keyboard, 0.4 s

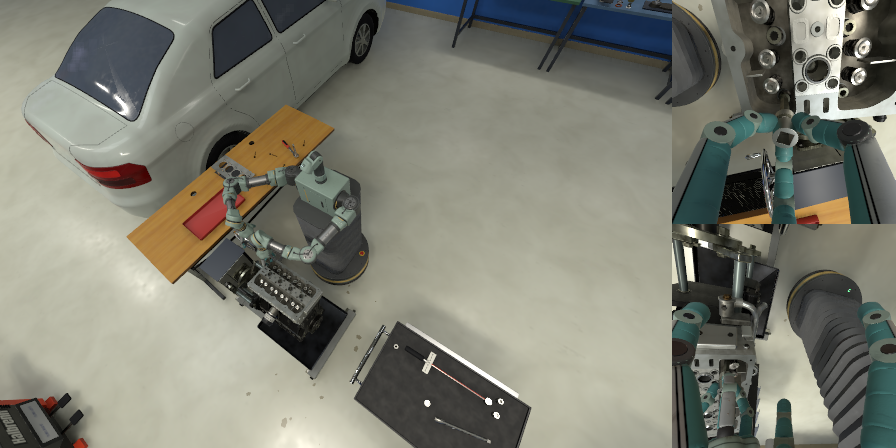R -630 1490 779, 14 99 5, 75 -14 65, 142, tips 0 -82 146, 71 41 147, -71 41 147. L -547 1551 645, -8 98 -16, -18 -17 -97, 17, tips 0 17 146, 13 -8 145, -14 -8 145. Base. Camera 2515, -7 87 49, 100 9 0

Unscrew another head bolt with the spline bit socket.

L> d1 i1 q7 j1 x14
